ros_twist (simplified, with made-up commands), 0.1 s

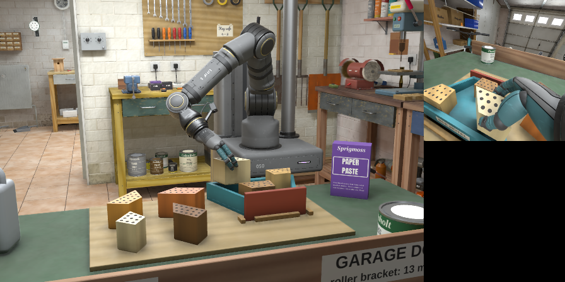R 370 -205 968, -1 57 -82, 100 1 0, 43, tips 12 11 105, 18 66 105, 3 67 105. Base. Camera 1501 -549 1286, -95 25 -21, 25 97 -1

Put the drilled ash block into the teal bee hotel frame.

twist: {linear: {x: -0.007, y: 0.002, z: -0.030}, angular: {x: 0.00, y: 0.00, z: 0.00}}
gripper: {position: 0.028}
thumb: {thumb_x: 0.000, thumb_y: 0.000, thumb_z: 0.000}
index: {index_x: 0.000, index_y: 0.000, index_z: 0.000}
middle: {middle_x: 0.000, middle_y: 0.000, middle_z: 0.000}
cmd_vel: {linear: {x: 0.000, y: 0.000}, angular: {z: 0.00}}
